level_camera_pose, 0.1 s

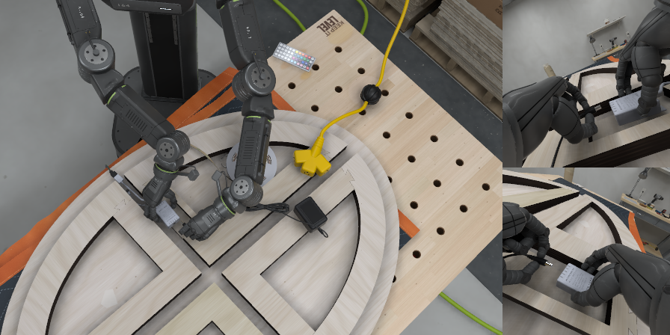R -129 1586 529, 23 94 -26, -74 0 -67, 41, tips 13 13 105, 20 66 105, 5 66 105, -8 34 56, -18 32 50. L -74 1578 478, -54 84 -7, 56 42 71, 2, tips 15 -26 91, 17 -44 91, 5 -38 54, -9 -35 48, -18 -35 44. Camera 1643, 6 92 38, 100 -6 0
R468896382523594474426500433041t500500500i500500500m500500500r500500500l500500500 L482894369446584493556542571002t500500500i500500500m500500500r500500500l500500500

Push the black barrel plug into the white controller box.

R468898382522594475425500434041i500499500m500499500r500500499l501500499 L482894369446584493556542571000t500496498i500504497r500499500
